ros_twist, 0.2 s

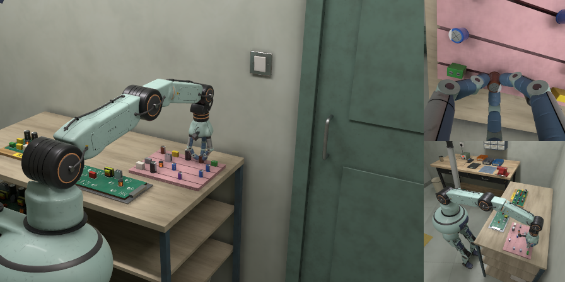R 698 -41 43, 0 -1 -100, 25 97 -1, 16, tips 0 -16 147, 14 8 147, -14 8 147. Base. Camera -924 -955 918, 81 43 -40, 47 -88 1

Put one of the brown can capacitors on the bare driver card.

twist: {linear: {x: 0.000, y: 0.000, z: 0.000}, angular: {x: 0.00, y: 0.00, z: 0.00}}
gripper: {position: 0.000}
thumb: {thumb_x: 0.000, thumb_y: 0.077, thumb_z: -0.052}
index: {index_x: -0.096, index_y: -0.056, index_z: -0.077}
middle: {middle_x: 0.093, middle_y: -0.050, middle_z: -0.077}
cmd_vel: {linear: {x: 0.000, y: 0.000}, angular: {z: 0.00}}
